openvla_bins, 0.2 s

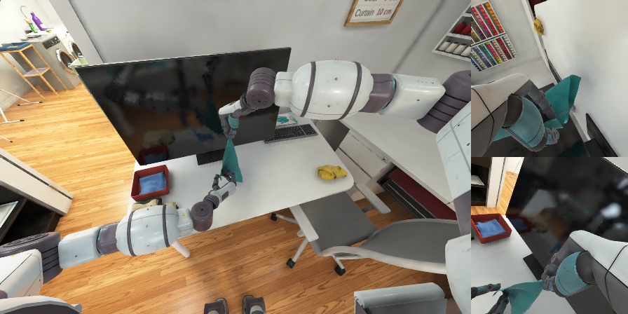R -21 -96 661, 0 67 74, -70 -53 48, 0, tips 21 52 154, 30 63 155, 10 59 154. L -69 97 792, -27 -53 81, -96 20 -18, 19, tips 21 -38 153, 30 -77 155, 6 -77 155. Base. Head -5 48. Camera 1073, 0 -67 -74

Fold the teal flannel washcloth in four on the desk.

128 128 128 128 128 128 0 128 128 128 128 128 128 128 128 128 128 128 128 128 128 128 13 129 119 125 128 135 126 128 131 126 128 128 128 128 128
